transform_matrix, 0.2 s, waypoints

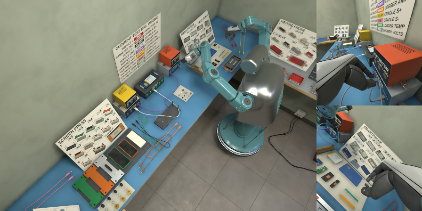R 469 -310 221, 0 4 -100, 100 -7 0, 11, tips 15 28 124, 15 65 125, 6 44 75. L 722 47 147, 59 -8 -80, -12 -99 0, 0, tips 13 -34 125, 16 -55 126, 7 -45 63. Base. Camera 243 1246 1474, 27 -46 -85, -86 -51 -1
right matrix: 0.069 0.998 -0.001 0.469 0.997 -0.069 0.038 -0.310 0.038 -0.003 -0.999 0.221; gripper: 0.011; thumb: 0.015 0.028 0.124; index: 0.015 0.065 0.125; middle: 0.006 0.044 0.075
left matrix: 0.794 -0.123 0.595 0.722 -0.096 -0.992 -0.077 0.047 0.600 0.003 -0.800 0.147; gripper: 0.000; thumb: 0.013 -0.034 0.125; index: 0.016 -0.055 0.126; middle: 0.007 -0.045 0.063
base: 0.000 0.000 0.000

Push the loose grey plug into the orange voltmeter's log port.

right matrix: 0.071 0.998 -0.002 0.470 0.997 -0.070 0.040 -0.308 0.040 -0.005 -0.999 0.220; thumb: 0.015 0.028 0.125; index: 0.015 0.066 0.125; middle: 0.006 0.044 0.074
left matrix: 0.796 -0.119 0.594 0.725 -0.094 -0.993 -0.073 0.046 0.598 0.002 -0.801 0.147; thumb: 0.016 -0.046 0.122; index: 0.018 -0.043 0.122
base: 0.000 0.001 0.000
